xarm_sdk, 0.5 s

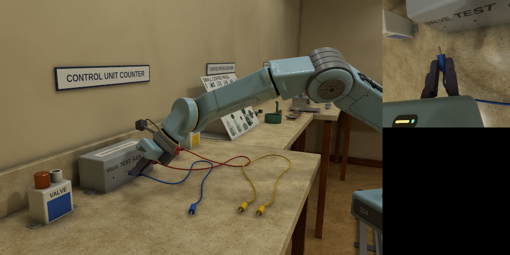R 830 -98 61, 68 -6 -73, -45 -82 -36, 12. Camera 867 686 336, -21 -95 -21, -98 22 0
arm.set_servo_cartesian([830.4, -98.0, 60.6, -153.9, -35.8, -44.9])
arm.set_gripper_position(147)

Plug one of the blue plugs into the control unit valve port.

arm.set_servo_cartesian([839.3, -108.1, 48.7, -151.1, -35.5, -57.7])
arm.set_gripper_position(0)
